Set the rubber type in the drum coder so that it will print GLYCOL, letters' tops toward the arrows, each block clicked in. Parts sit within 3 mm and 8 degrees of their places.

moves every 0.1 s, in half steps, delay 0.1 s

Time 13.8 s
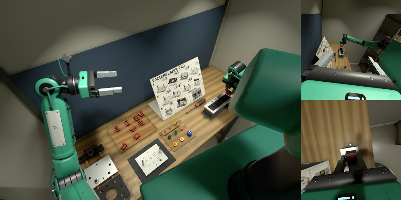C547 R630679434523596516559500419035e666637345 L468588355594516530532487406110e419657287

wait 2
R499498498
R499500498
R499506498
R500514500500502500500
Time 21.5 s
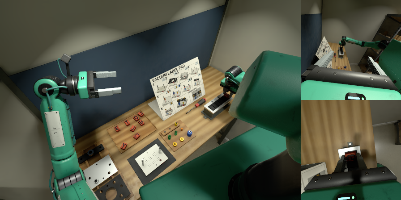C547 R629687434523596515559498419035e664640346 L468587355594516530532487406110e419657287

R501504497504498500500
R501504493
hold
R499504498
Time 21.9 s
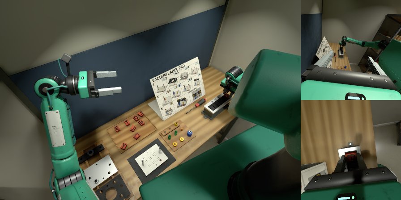C547 R629687434523596517560500420035e665639344 L468588355594516530532487406110e419657287

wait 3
R501506497
hold
hold
R500504496
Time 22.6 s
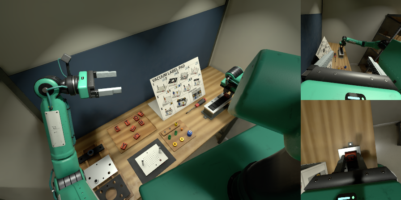C547 R629687434523596517560500420035e665639344 L468588355594516530532487406110e419657287

hold
R503506497
hold
R505504496
hold
R507506497
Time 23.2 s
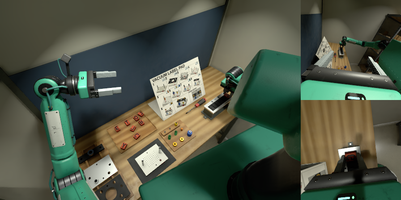C547 R629687434523596517560500420035e665639344 L468588355594516530532487406110e419657287

R509506496
R510506493
R512506492
R512506492
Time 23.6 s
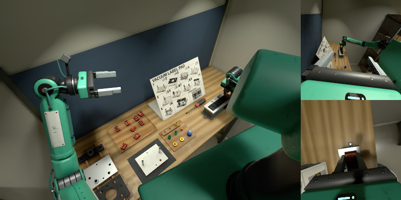C547 R629687434522596518560501420035e666639344 L468588355594516530532487406110e419657287

R514506492
R507506492497500499500
R504508494498502501500
R502508495497500503500
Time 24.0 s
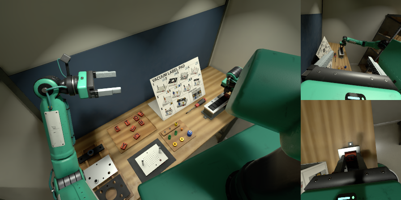C547 R629687434521596518560502420035e667639343 L468588355594516530532487406110e419657287

R500508496498500505500
R498506496
R497504497
R497502497
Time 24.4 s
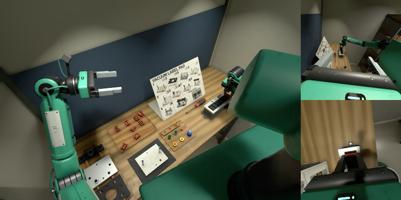C547 R629687434519597518559503419035e666639343 L468587355594516530532487406110e419657287

R497502497
R497504497
hold
R498504495
R497504493
hold
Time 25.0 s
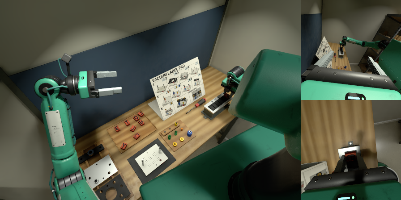C547 R629687434519597517559503420035e666639343 L468587355594516530532487406110e419657287

R496506491
R493506490
R492504488
hold
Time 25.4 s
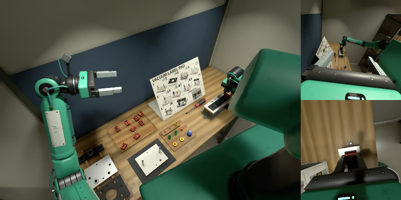C547 R629687433519596518559503419035e666639343 L468588355594516530532487406110e419657287

R490506487
R491506489
R495506494498498501500
R496506495
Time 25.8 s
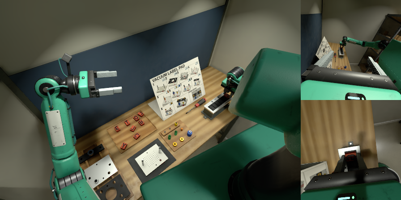C547 R629687433520596519559503419035e667639343 L468587355594516530532487406110e419657287

R497506497500500500500
R497504497
R499502498
R499498498
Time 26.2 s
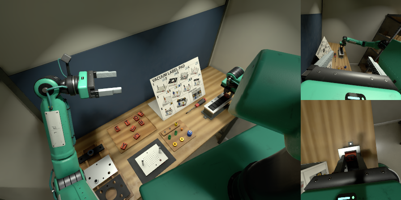C547 R629687433521596519559503419035e666639343 L468587355594516530532487406110e419657287

R502500499
R500502500
R495504504
R494504507
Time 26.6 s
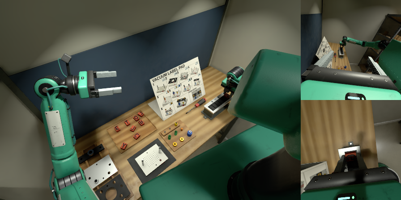C547 R629687434520596518559503419035e666639343 L468587355594516530532487406110e419657287

R495504509
R496504511
hold
R498500505
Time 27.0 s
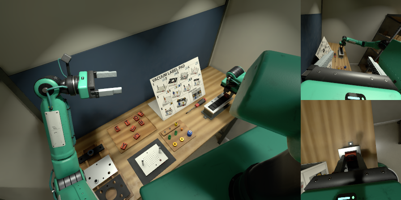C547 R629687434521596517559501419035e665640344 L468587355594516530532487406110e419657287

R499498503
R499496498
R500498496
R501500493
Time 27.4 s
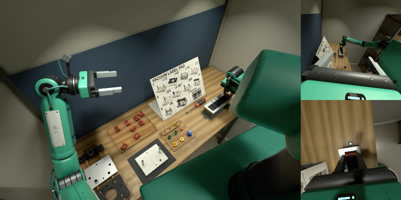C547 R629687434520596517559502419035e666639344 L468588355594516530532487406110e419657287

R500502491
R500504491500502500500
hold
R499504494498500501500
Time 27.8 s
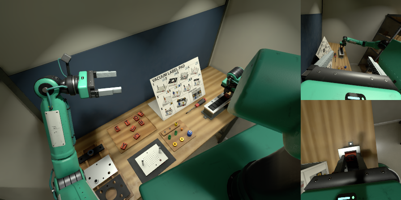C547 R629687433520596519559504419035e667638343 L468587355594516530532487406110e419657287

R500504496
R500506496
R502506495
R505506496
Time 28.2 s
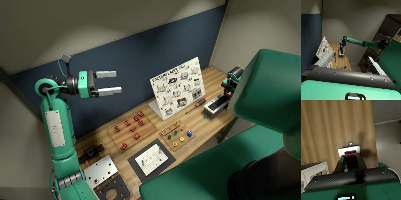C547 R629687433520596519559504419035e667639343 L468588355594516530532487406110e419657287

hold
R506506495
R509506496
R511506495
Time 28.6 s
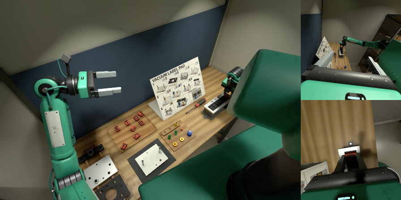C547 R629687433519596519559504419035e667638343 L468588355594516530532487406110e419657287

R513506494
R515506493
R513504494
R510502493
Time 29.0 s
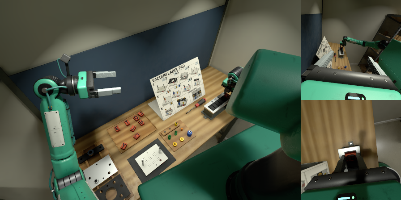C547 R629687433518597519559505419035e668638342 L468588355594516530532487406110e419657287

R506498495
R503500497
R501502497498502496500
R501504497
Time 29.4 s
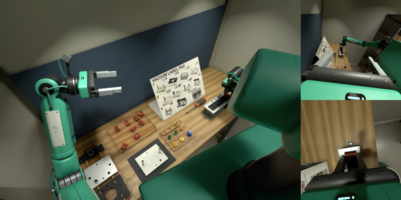C547 R629687434519596519559504419035e667638342 L468588355594516530532487406110e419657287

R499504498
hold
R497506499
hold
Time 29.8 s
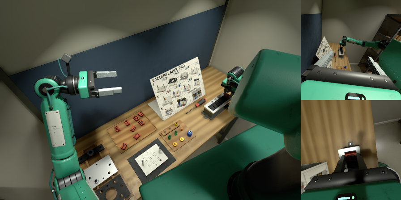C547 R629687434520596518558503419035e666639343 L468587355594516530532487406110e419657287

R497506497502498499500
R498504496
R500504496
R500506496
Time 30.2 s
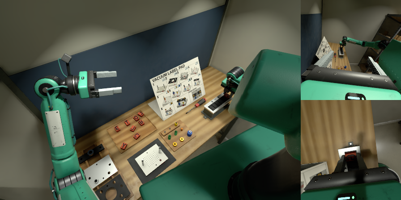C547 R629687434520596519559503419035e666639343 L468588355594516530532487406110e419657287

R501506493
R500506491
R500504491
R501506488
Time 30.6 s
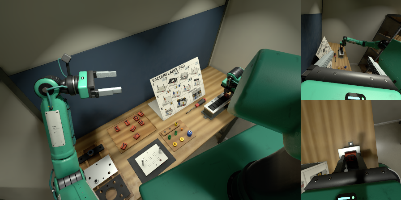C547 R629687433520596520559504419035e667638343 L468588355594516530532487406110e419657287

R500506487
R498506486
hold
R497506488
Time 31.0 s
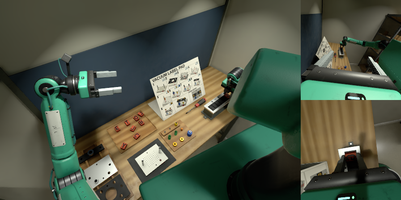C547 R629687433520596521559505419035e668638342 L468588355594516530532487406110e419657287

R498506490494498501500
R498506495
R499506498496496502500
R500506500
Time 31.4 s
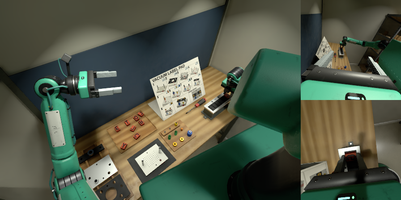C547 R629687433520596519560504420035e667638343 L468587355594516530532487406110e419657287

R500504500
R498504501499502498500
R498506501
hold
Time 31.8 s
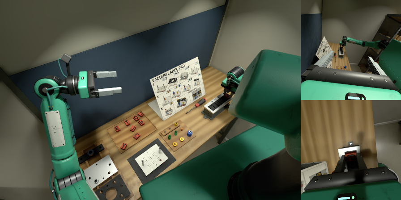C547 R629687434520596518560502420035e666639343 L468587355594516530532487406110e419657287

R499504498503502501500
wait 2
R499506498
hold
R498504496
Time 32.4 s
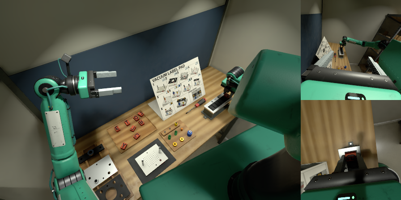C547 R629687434520596518559503419035e666639343 L468587355594516530532487406110e419657287

R497504497501498502500
R496506500
hold
R494504501
R493504503
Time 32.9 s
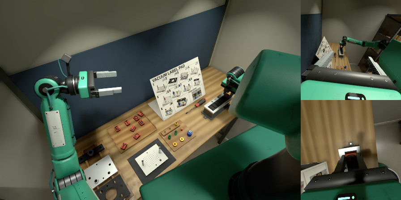C547 R629687434520596518559503420035e666639344 L468587355594516530532487406110e419657287

R495504504
hold
R495504504503502501500
R494504507503504501500
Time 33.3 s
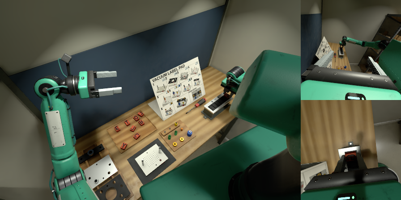C547 R629687434520596518559502420035e666639344 L468587355594516530532487406110e419657287

hold
hold
hold
R497502508500496509500
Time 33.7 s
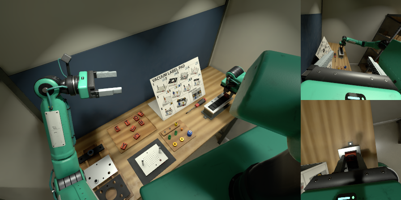C547 R629687434521596516558501419035e665639345 L468587355594516530532487406110e419657287

R499500507496496515500
R501498506493498519500
R500498504493498519500
R500502504497498512500
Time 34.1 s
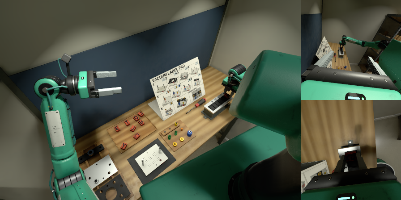C547 R629687434512599510559501419035e665639345 L468587355594516530532487406110e419657287

R498508505501500506500
R498512505
R498514505
hold
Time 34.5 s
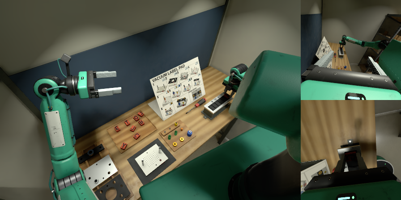C547 R629688434508599508559502419035e665639345 L468587355594516530532487406110e419657287

hold
R499508503504498500515
R498506501
R500502500503500501500
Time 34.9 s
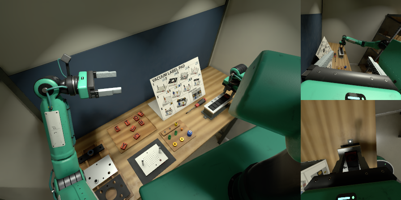C547 R629689434508599508560502420050e665639345 L468588355594516530532487406110e419657287

R500490496
R501488493
R500488496
R500478500
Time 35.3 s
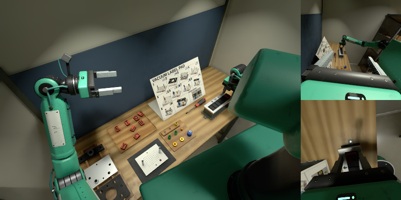C547 R629688434507599509559503420050e665639344 L468587355594516530532487406110e419657287

R496464500
R473446484502498499500
R446434463504498498500
R420442446503496497500
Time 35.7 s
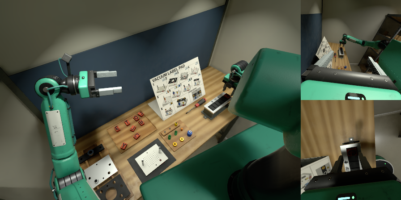C547 R626680433508599510560503420050e666637345 L468588355594516530532487406110e419657287

R405456436504494494500
R395470434504494494500e482506519
R392478433505494496500e480496529
R390482434505494496500e473494537
